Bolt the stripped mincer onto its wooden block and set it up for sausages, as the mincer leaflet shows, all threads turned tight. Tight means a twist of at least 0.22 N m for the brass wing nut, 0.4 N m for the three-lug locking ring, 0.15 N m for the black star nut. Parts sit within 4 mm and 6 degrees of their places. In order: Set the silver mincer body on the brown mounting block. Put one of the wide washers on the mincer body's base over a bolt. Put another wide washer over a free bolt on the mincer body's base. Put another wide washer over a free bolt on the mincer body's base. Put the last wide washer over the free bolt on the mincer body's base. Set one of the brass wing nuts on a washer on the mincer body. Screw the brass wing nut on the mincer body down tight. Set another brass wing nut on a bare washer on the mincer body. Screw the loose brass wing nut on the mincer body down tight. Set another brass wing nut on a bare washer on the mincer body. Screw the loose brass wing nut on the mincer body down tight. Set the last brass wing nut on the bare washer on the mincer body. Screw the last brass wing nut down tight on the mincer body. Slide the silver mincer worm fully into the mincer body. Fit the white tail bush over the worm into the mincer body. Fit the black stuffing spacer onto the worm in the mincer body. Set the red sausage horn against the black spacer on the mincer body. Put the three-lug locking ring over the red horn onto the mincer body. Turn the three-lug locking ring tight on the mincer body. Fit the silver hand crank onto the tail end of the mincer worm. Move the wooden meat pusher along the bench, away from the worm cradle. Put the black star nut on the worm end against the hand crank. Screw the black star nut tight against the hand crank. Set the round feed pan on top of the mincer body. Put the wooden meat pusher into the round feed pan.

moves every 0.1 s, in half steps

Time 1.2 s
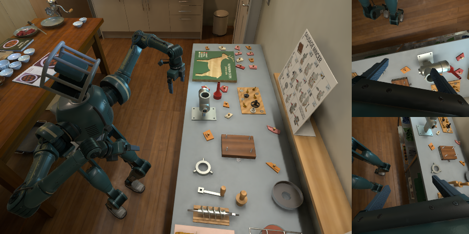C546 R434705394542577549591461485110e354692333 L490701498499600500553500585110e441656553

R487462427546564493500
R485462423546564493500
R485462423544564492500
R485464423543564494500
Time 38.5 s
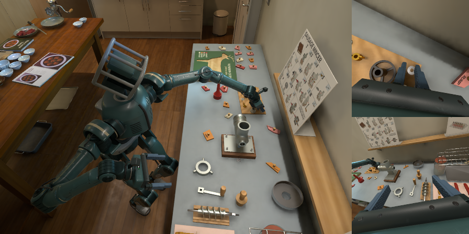C546 R481688359590539520521500402110e366702341 L633776520557582507512500401027e533707532

hold
hold
hold
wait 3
L500484500
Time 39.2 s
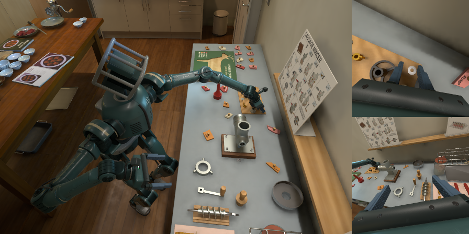C546 R481688359590539520521500402110e366702341 L633776520557582507512500401037e533707532

L500468498
L500452498
L502446498
L504450501
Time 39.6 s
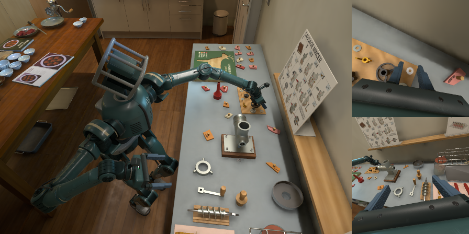C546 R481688359590539520521500402110e366702341 L634766519557582507512500401037e532703534

L502466498500498500500
L502484498
hold
L500500500
hold
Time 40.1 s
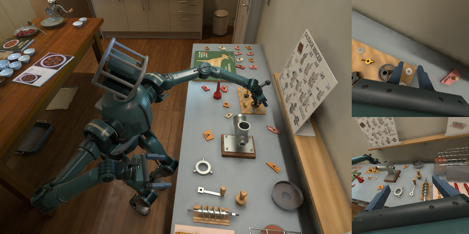C546 R481688359590539520521500402110e366702341 L634762519557582508513500401037e532701534

hold
hold
L498520502
L498540502498500500500
L498550502
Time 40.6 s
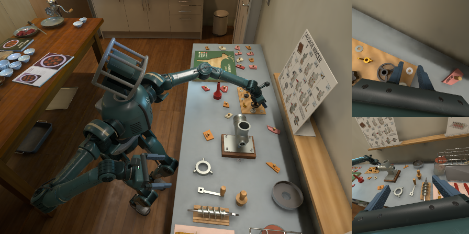C546 R481688359590539520521500402110e366702341 L634767519557582507513500401037e532703534

L498542500
L498526500
hold
hold
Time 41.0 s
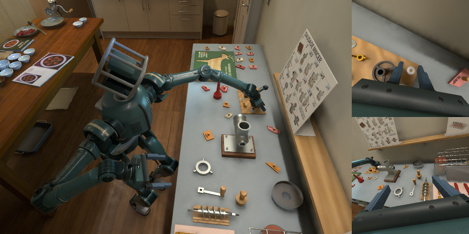C546 R481688359590539520521500402110e366702341 L633772519557582507513499401037e532706534

hold
L500502500
L500506500
L500508500
L498508500
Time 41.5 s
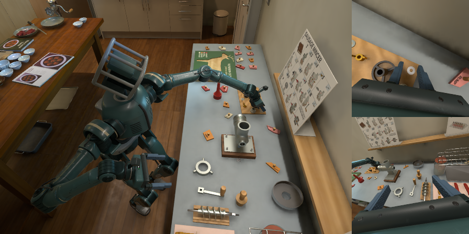C546 R481688359590539520521500402110e366702341 L633774519557582507513499401037e533706533

L498508500
L500510500502502500500
L500510500
L500508500
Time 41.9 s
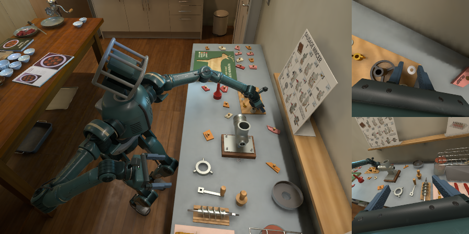C546 R481688359590539520521500402110e366702341 L633776519557582507512500401037e533707533

L500506500
hold
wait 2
L500502502
L500502502500498498500
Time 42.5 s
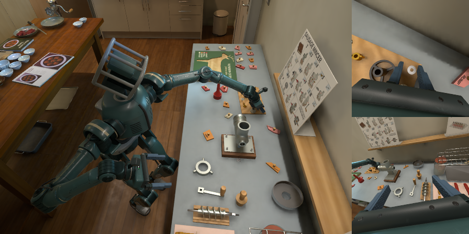C546 R481688359590539520521500402110e366702341 L633776519557582507512500401037e533707533

hold
hold
hold
L500500500498500500482
